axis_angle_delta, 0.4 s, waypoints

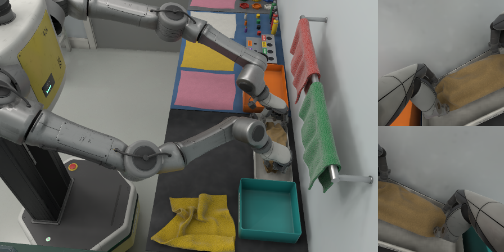R 851 -78 25, 2 10 -99, 99 -17 1, 14, tips 15 29 134, 17 73 136, 7 47 77, -11 43 69. L 857 98 26, 1 -10 -99, -100 -3 0, 26, tips 14 -22 134, 16 -81 136, 7 -47 80, -11 -43 71. Base. Camera 608 -766 1036, -5 64 -77, 100 7 0

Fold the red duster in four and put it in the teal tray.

right position: -3.3 -3.2 8.2; rotation: 0.25 -0.97 -0.04 4.7; gripper: 2.8; thumb: -0.2 -0.9 0.1; index: 0.0 0.8 0.0; middle: 0.0 0.0 0.2; ring: 0.0 0.0 0.2
left position: -2.9 2.6 7.7; rotation: -0.32 -0.95 0.04 4.9; gripper: 2.8; thumb: -0.1 0.2 0.0; index: 0.0 -0.1 0.0; middle: 0.0 0.0 0.0; ring: 0.0 -0.1 0.0
base: 0.0 0.0 0.0
